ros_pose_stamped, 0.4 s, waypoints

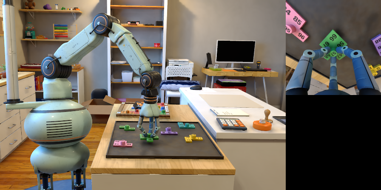R -438 -392 770, 0 0 -100, 0 -100 0, 17, tips 0 -17 147, 14 8 146, -14 8 146. Base. Camera -1521 -6 1197, 93 -30 -21, -30 -95 2
pose: {position: {x: -0.4379, y: -0.3919, z: 0.7702}, orientation: {x: 1.000, y: 0.002, z: 0.002, w: 0.001}}
gripper: {position: 0.0169}
thumb: {thumb_x: 0.0000, thumb_y: -0.0168, thumb_z: 0.1466}
index: {index_x: 0.0143, index_y: 0.0084, index_z: 0.1465}
middle: {middle_x: -0.0137, middle_y: 0.0080, middle_z: 0.1465}
base: {forward: 0.0000, left: 0.0000, turn_left: 0.000}

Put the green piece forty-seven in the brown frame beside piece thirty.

pose: {position: {x: -0.4023, y: -0.4010, z: 0.7942}, orientation: {x: 1.000, y: 0.002, z: 0.002, w: 0.000}}
gripper: {position: 0.0019}
thumb: {thumb_x: 0.0000, thumb_y: -0.0106, thumb_z: 0.1441}
index: {index_x: 0.0081, index_y: 0.0048, index_z: 0.1437}
middle: {middle_x: -0.0091, middle_y: 0.0052, middle_z: 0.1439}
